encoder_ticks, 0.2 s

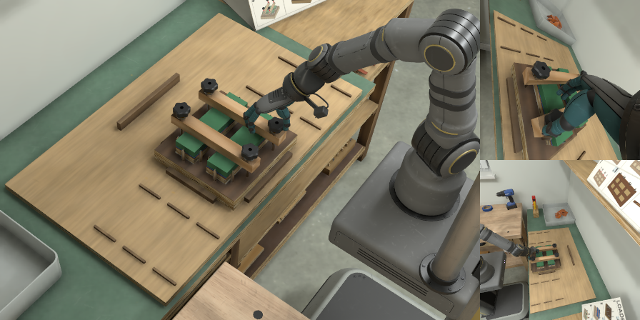R joints 115 -9 114 136 76 30 -101, 414 80 143, 0 0 -100, 79 62 0, 60, tips 8 -2 104, 18 71 105, 3 71 105. Torso joints 544. Base. Camera -111 1003 1326, 34 -53 -78, -80 -60 6
3352,1947,3346,3591,2909,2388,896,60,8,-2,104,18,71,105,3,71,105,544,0,0,2048

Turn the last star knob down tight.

3337,1927,3367,3580,2935,2392,897,54,16,5,105,18,71,105,3,71,105,544,0,0,2048
